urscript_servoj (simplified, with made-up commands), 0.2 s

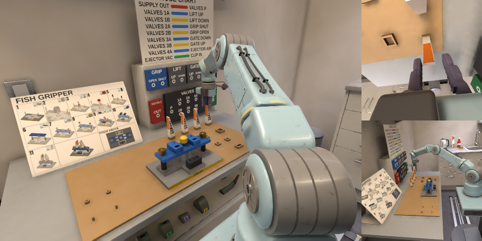R joints 38 60 10 49 -34 85 -145, 628 -386 118, -1 0 -100, 100 1 -1, 33. Torso joints 514. Base. Camera -29 252 410, 76 -53 -37, -59 -80 -6
servoj([0.6627, 1.0438, 0.1756, 0.8611, -0.5924, 1.4878, -2.5358])
rq_move(138)
set_torso([0.514])
set_base([0.000, 0.000, 0.0000])

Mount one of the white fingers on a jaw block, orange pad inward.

servoj([0.6596, 1.0605, 0.1757, 0.8561, -0.5887, 1.4721, -2.5261])
